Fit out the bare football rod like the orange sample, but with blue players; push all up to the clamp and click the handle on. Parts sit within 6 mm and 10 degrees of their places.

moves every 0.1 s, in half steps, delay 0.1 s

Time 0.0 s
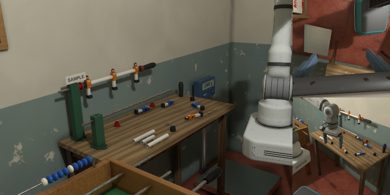C518 R675589678501600500459500409110e641505595

hold
R490500499501496504500
R476502500501492512500
R458502499501486519500
R447504500501480526500
R438504498501478531500
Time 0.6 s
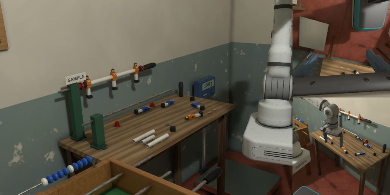C518 R668590678489599500468497405110e641505595

R437504496502476532500
R437504496504476534500
R438504498504478534500
R440502500506480534500
R440500500508480533500
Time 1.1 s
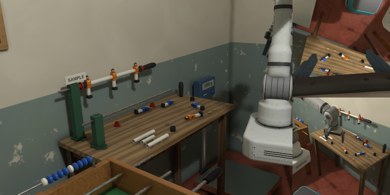C518 R652591677462592498489493401110e642506597

R440500497508480533500
R440500497508480533500
R450500497508484530500
R460500498507488524500
R477500498503492515500
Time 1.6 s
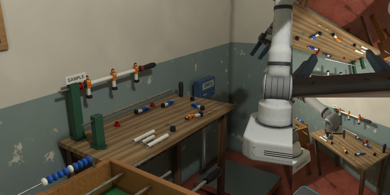C518 R639591677440580496505499400110e643506600

R488500501502496506500
hold
hold
hold
B501500499
B506500490
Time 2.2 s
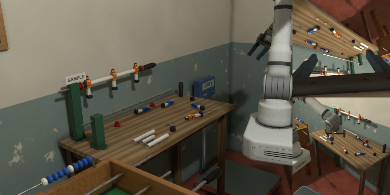C518 R637591677437578496507500400110e643507600

B515500474
R498500501 B526499453
R499502503 B535499434
R503500501500502500500 B541498418
B544498405
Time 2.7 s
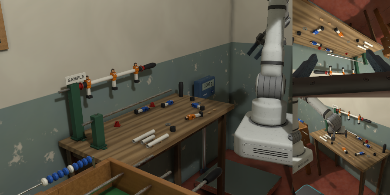C518 R637591682437578501499500400110e635507607

B545497400
B541497402
B535497408
B525497426
R502500499 B515496450
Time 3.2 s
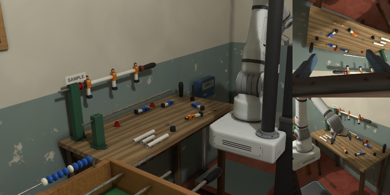C518 R645591691439578516475500403110e626507617

hold
R499500498
hold
R497500502500498500500
hold
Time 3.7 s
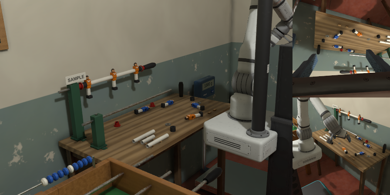C518 R649591690440578519469500405110e626507617

hold
hold
hold
hold
R481510508500494493460 B500500500
R458520516499488484460
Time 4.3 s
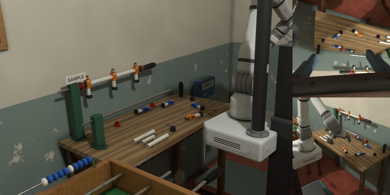C518 R649591690440578519470500405110e626507617

R432530524500482476460
R420534528500480471460
R415538531500478468460
R413538532502478467460
R411538533503476469468
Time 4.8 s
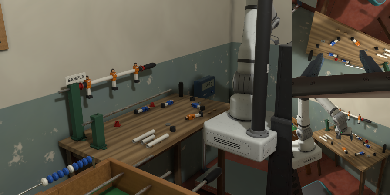C518 R631600697457590510487505401071e617505617

R413538532503476469500
R413540532503476469500
R411540533506476469500
R409540533507474471500
R410540534507474471500
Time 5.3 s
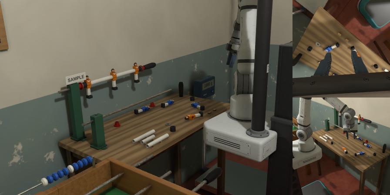C518 R608609705482598507510509401044e610506622

R408540535508474473500
R406540537511474473500
R405540535511474473500
R405540535511474473500
R405542535510474476500
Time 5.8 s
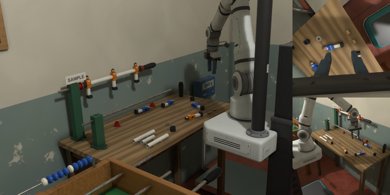C518 R585620714504599513535511407044e599510633

R405542535510472476500
R404542536513472477500
R404542536513472477500
R404542533513472477500
R405542535515472476500
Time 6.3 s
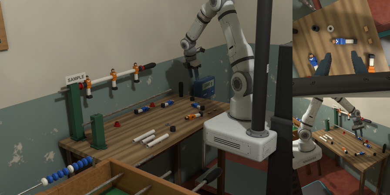C518 R560630723520594526558510419044e582518645

R403542534516472477500
R401542535516472477500
R401542535517472479500
R401542535517472479500
R401540535519474482500
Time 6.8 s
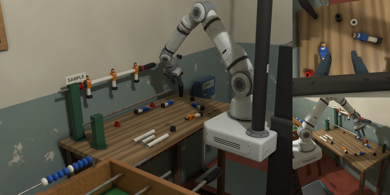C518 R535641732530584545577506437044e561533652

R400540534520474484500
R400544531523476492500
R403550527525474498500
R417558513522470500500
R433560497517468496500
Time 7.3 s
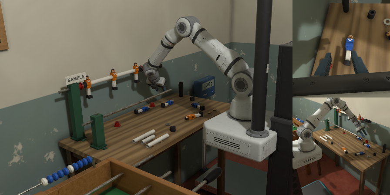C518 R510653739526571566590508457044e545549655

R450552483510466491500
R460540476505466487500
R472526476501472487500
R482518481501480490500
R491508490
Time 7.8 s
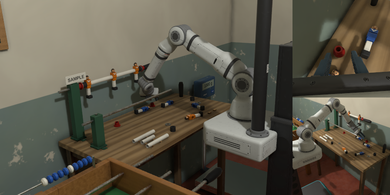C518 R499663735513565575598501482044e539555653

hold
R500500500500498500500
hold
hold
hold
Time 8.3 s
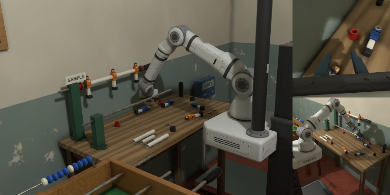C518 R498664734511564576599500486044e539555653

hold
R506496506493494500500
R512496514486486500500
R522496522480478499500
R526500524474474498500
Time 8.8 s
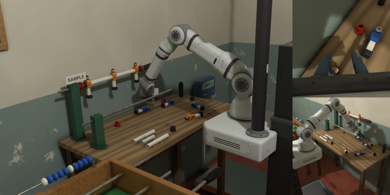C518 R499664736507569572600499492044e543552655

R528500524476470500500
R532502522477468501500
R535500520479464505500
R533498521482464505500
R532496519487468506500
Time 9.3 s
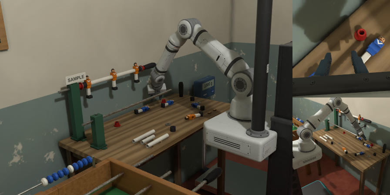C518 R507664742488582556598500520044e556546662

R527496518494470506500
R526496517497470507500
R532496519503468508500
R535494520507468510500
R534494518512470511500
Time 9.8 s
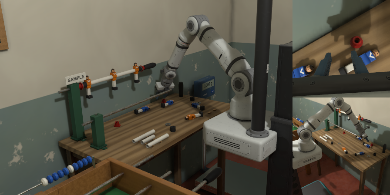C518 R515663747470582548589506545044e566544668

R532496515517474510500
R531496518521476510500
R533500516524476510500
R531502513526478509500
R526502509523484506500
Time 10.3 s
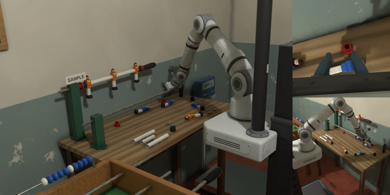C518 R523663751452571552576505565044e575545673

R515502504517490503500
R508502502
hold
hold
hold
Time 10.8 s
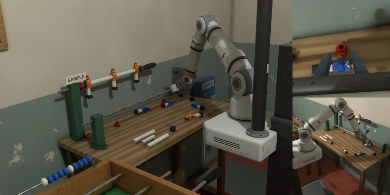C518 R526663752447564555572500570044e576546674

R487516513
R476532526
R469542533
R472536531
R478528525
R482522520
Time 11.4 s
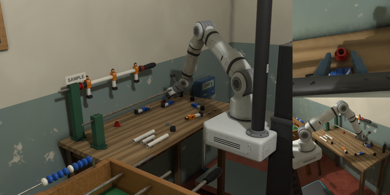C518 R520671758447564555572500570044e572556679

hold
hold
R500496500
hold
hold
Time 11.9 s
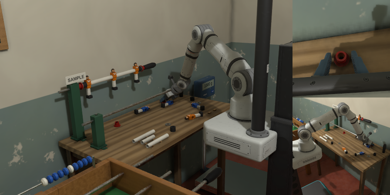C518 R518673760447564555572500570044e571558680

R500500500
R500500500500500500473
hold
hold
hold
hold
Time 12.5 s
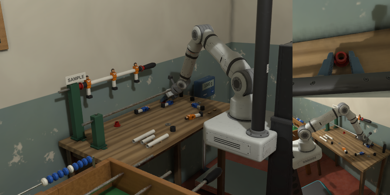C518 R518673760447564555572500570024e571558680

hold
R502494499
R503472498
R506448494501496494500
R512438485502490484500
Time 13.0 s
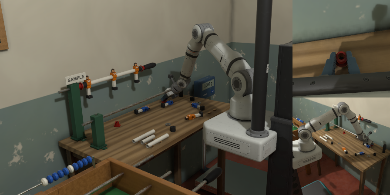C518 R519668759447565555571499570023e572554678

R518442473504484473500
R521452471505480468500
R521458471505480465500
R520464472507480464500
R520466472508480466500
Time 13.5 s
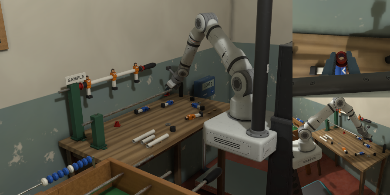C518 R524656753458575551556478580023e575540669

R520466472509480467500
R520466472511482466500
R517466472511482466500
R518468469513482465500
R518470469514482467500
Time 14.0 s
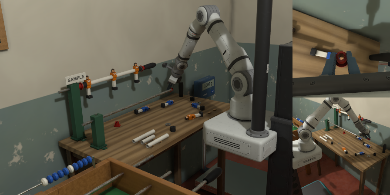C518 R528647746472580553533456584023e575531660

R515474468514482467500
R513480469514482467500
R514484467515484466500
R514488467516484467500
R510490469516484467500
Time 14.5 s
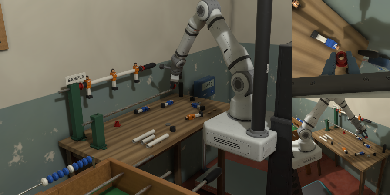C518 R532642738487579560505440580023e573526651

R510492469518484469500
R512494468518484469500
R511494466518482469500
R512492468519482468500
R509492467520482469500
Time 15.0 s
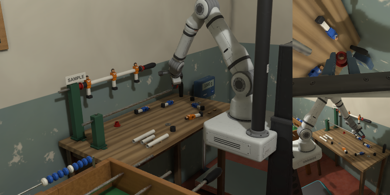C518 R534640730498570571476430568023e570524646

R508494466521482471500
R508496466520482472500
R506496467518482473500
R504496473516486477500
R500496478512488485500
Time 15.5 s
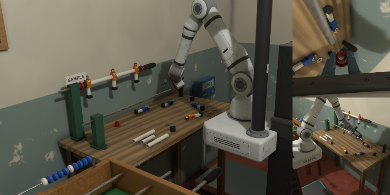C518 R536639722501557582451429550023e566523642

R499498488507494493500
hold
hold
hold
R496508501
R490516499
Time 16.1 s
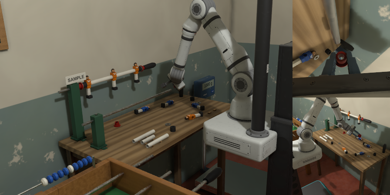C518 R536639720501554584447429546023e565524642

R484520498
R482518498
R484512494
R484508491
R489504491
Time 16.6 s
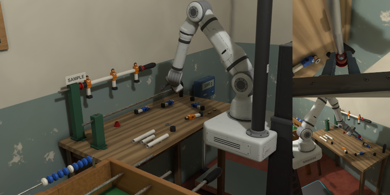C518 R532643720501554584447429546023e561527643

R492502491
R491500490
R488500486
R483500482
R480500477
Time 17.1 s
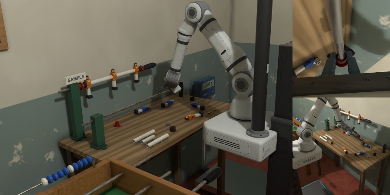C518 R529643717501554584447429546023e559527641

R475500471
R467502462
R474502472
R484502484
R493502493500500500500
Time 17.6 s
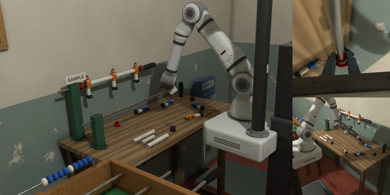C518 R523643710501554584447429546023e555527637

hold
hold
hold
R500502500498500501518
hold
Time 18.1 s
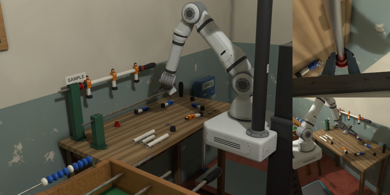C518 R523643710501553585447429546023e555528637

hold
R501498502
hold
hold
hold
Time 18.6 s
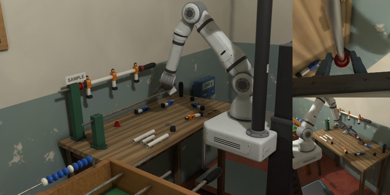C518 R523643710501554584447429546041e555527637

R502488482
R505476468499502503500
R518468469496508508500
R533472485491514516507
R545482506486520522500
R548492518483522526500
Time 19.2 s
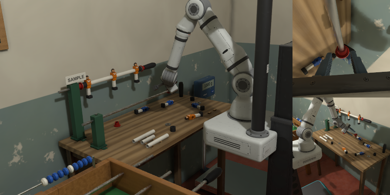C518 R527638705502557582456427552043e562521632

R548504528482524524500
R547514534481524525500
R546520536481524525500
R545524535482524527500
R545526535481522525500
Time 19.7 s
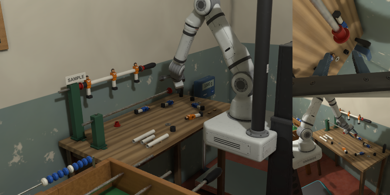C518 R539640713504571571484431570048e571519638

R542528534481522525500
R543528536481524525500
R541528535482524527500
R542528537482524527500
R543528536483522526500
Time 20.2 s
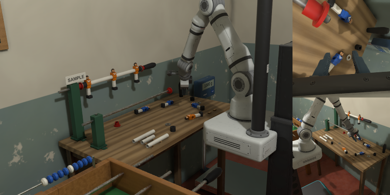C518 R550647722499582557514443581048e578521647

R542530534483522526500
R541530535485522527500
R542528537486524529500
R543528536485524527500
R542528537486524529500
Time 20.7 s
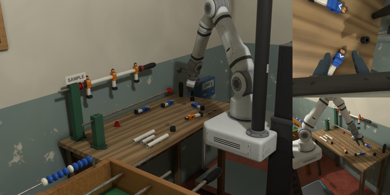C518 R561655731489588546542462582048e586525658

R540528538486522529500
R542528537487522531500
R542526537489522529500
R542526537489522529500
R538524535489522527500
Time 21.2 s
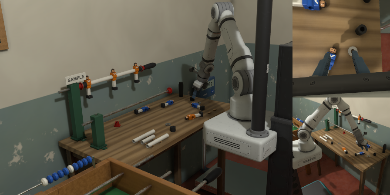C518 R571662740475589539564485575048e597533669

R532522529491518523500
R522514522494512516500
R512508511497506509500
hold
hold
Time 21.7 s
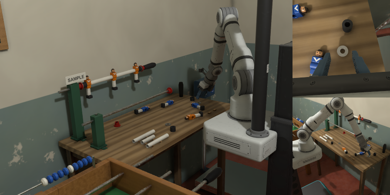C518 R578666746466587537574501567048e602537674

hold
hold
R496514508
R493528514
R489538519
R488536518
